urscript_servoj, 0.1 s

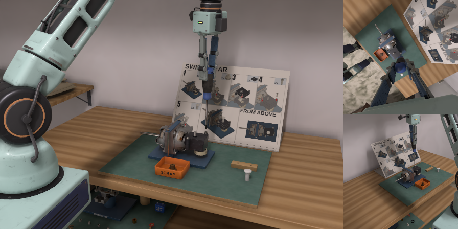R joints 30 38 7 59 -4 84 -90, 567 -257 302, -1 1 -100, 91 -40 -1, 31. Torso joints 399. Base. Camera -453 -464 533, 90 29 -34, 30 -95 0
servoj([0.5160, 0.6562, 0.1241, 1.0358, -0.0702, 1.4629, -1.5641])
rq_move(198)
set_torso([0.399])
set_base([0.000, 0.000, 0.0000])

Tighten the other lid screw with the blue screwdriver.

servoj([0.5418, 0.6692, 0.1815, 1.0273, -0.1131, 1.4732, -2.0466])
rq_move(255)
